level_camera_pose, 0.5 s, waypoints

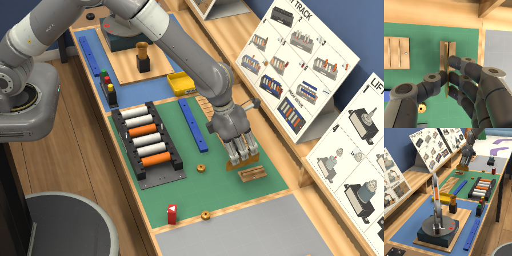R 159 1139 1119, 32 95 -2, 33 -13 -94, 0, tips 0 -12 175, 30 7 178, 0 8 178, -30 9 178. Base. Camera 1238, 1 68 73, 100 -1 0
R540785530532595498533487406000t500500500i500500500m500500500r500500500 B500500500

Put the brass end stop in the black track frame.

R508781530539592493530480407000t500517491i500491496m500491496r500491497
